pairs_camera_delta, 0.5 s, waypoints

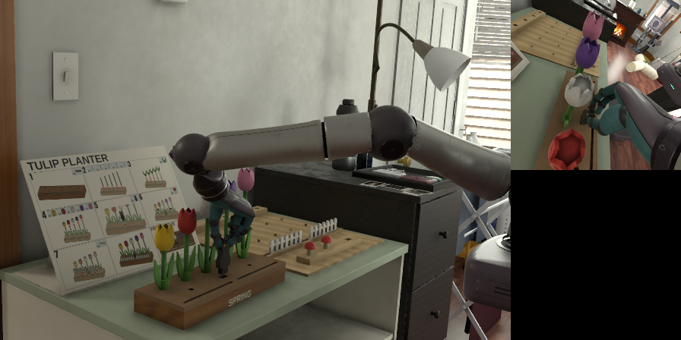R -63 146 1257, -16 92 35, 79 -9 60, 16, tips 15 32 124, 25 67 126, 6 57 122, -10 43 56, -22 41 51. Base. Camera 495, 5 -98 -17

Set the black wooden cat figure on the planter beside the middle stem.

position x=+2 y=+4 z=-1 rotation rx=-1.5 ry=-1.5 rz=-0.6 grip=-15 thumb thumb_x=+4 thumb_y=+15 thumb_z=-4 index index_x=-3 index_y=-16 index_z=-5 middle middle_x=+0 middle_y=+0 middle_z=+0 ring ring_x=+0 ring_y=+0 ring_z=+0 little little_x=+1 little_y=-1 little_z=+1 | base forward=+0 left=+0 turn_left=+0.0
